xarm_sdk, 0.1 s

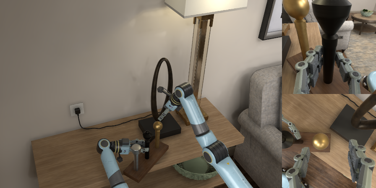R 730 -37 1056, 45 19 -87, 60 -79 14, 72. L 688 77 892, -21 -96 -17, -98 22 -2, 25. Camera -428 570 2100, 75 -31 -58, -38 -93 1
right.set_servo_cartesian([729.6, -36.6, 1055.9, 170.9, -28.0, 41.3])
right.set_gripper_position(588)
left.set_servo_cartesian([688.4, 77.3, 892.3, -174.1, -79.9, -108.4])
left.set_gripper_position(205)

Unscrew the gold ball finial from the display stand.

right.set_servo_cartesian([728.1, -36.6, 1057.1, 171.0, -28.1, 41.3])
left.set_servo_cartesian([691.2, 38.7, 898.1, -172.5, -80.3, -111.6])
left.set_gripper_position(0)
